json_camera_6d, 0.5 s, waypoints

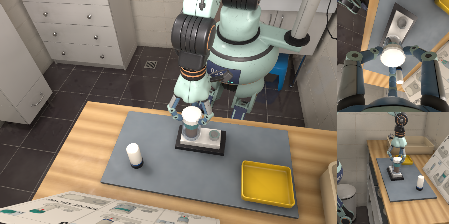R 67 6 683, 6 65 76, -28 74 -61, 51, tips 0 -33 146, 29 17 146, -29 17 146. Base. Camera 670, -5 -65 -76
{"arm": {"position": [0.067, 0.006, 0.683], "rotation": [0.958, 0.177, -0.225, -0.281, 0.741, -0.610], "gripper": 0.051, "thumb": [0.000, -0.033, 0.146], "index": [0.029, 0.017, 0.146], "middle": [-0.029, 0.017, 0.146]}, "base": [0.000, 0.000, 0.000]}

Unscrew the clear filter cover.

{"arm": {"position": [0.067, 0.006, 0.683], "rotation": [0.692, -0.575, 0.436, 0.720, 0.502, -0.479], "gripper": 0.036, "thumb": [0.000, -0.011, 0.138], "index": [0.001, 0.000, 0.132], "middle": [-0.001, 0.002, 0.133]}, "base": [0.000, 0.000, 0.000]}
